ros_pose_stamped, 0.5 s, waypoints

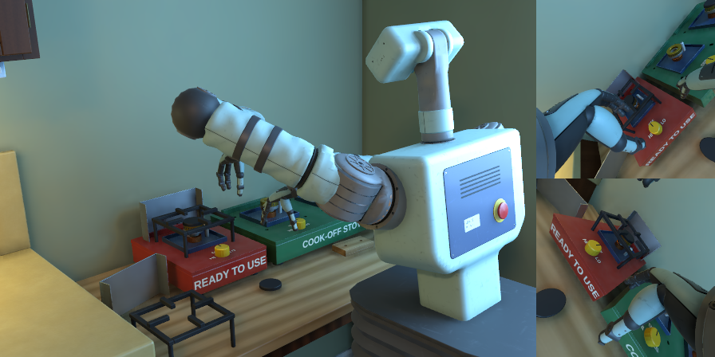R 512 26 145, 2 0 -100, 97 26 2, 81, tips 12 -10 103, 20 88 105, 5 88 105. L 528 158 271, 0 -1 -100, -100 10 0, 50, tips 13 -8 104, 20 -71 105, 6 -71 106. Base. Camera -661 1021 724, 74 -61 -28, -64 -76 -4
right_pose: {position: {x: 0.5119, y: 0.0259, z: 0.1454}, orientation: {x: 0.610, y: 0.792, z: 0.008, w: 0.009}}
right_gripper: {position: 0.0806}
right_thumb: {thumb_x: 0.0124, thumb_y: -0.0098, thumb_z: 0.1034}
right_index: {index_x: 0.0203, index_y: 0.0883, index_z: 0.1046}
right_middle: {middle_x: 0.0054, middle_y: 0.0884, middle_z: 0.1054}
left_pose: {position: {x: 0.5281, y: 0.1585, z: 0.2708}, orientation: {x: 0.672, y: -0.741, z: 0.003, w: 0.002}}
left_gripper: {position: 0.0502}
left_thumb: {thumb_x: 0.0130, thumb_y: -0.0082, thumb_z: 0.1045}
left_index: {index_x: 0.0199, index_y: -0.0707, index_z: 0.1054}
left_middle: {middle_x: 0.0056, middle_y: -0.0713, middle_z: 0.1055}
base: {forward: 0.0000, left: 0.0000, turn_left: 0.000}

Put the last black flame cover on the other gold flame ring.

right_pose: {position: {x: 0.4700, y: 0.1004, z: 0.0852}, orientation: {x: 0.609, y: 0.793, z: 0.009, w: 0.008}}
right_thumb: {thumb_x: 0.0125, thumb_y: -0.0099, thumb_z: 0.1033}
right_index: {index_x: 0.0203, index_y: 0.0886, index_z: 0.1047}
right_middle: {middle_x: 0.0053, middle_y: 0.0889, middle_z: 0.1052}
left_pose: {position: {x: 0.5296, y: 0.1651, z: 0.2637}, orientation: {x: 0.763, y: -0.646, z: 0.002, w: 0.001}}
left_gripper: {position: 0.0501}
left_thumb: {thumb_x: 0.0130, thumb_y: -0.0083, thumb_z: 0.1045}
left_index: {index_x: 0.0199, index_y: -0.0708, index_z: 0.1054}
left_middle: {middle_x: 0.0056, middle_y: -0.0711, middle_z: 0.1055}
base: {forward: 0.0000, left: 0.0001, turn_left: 0.000}
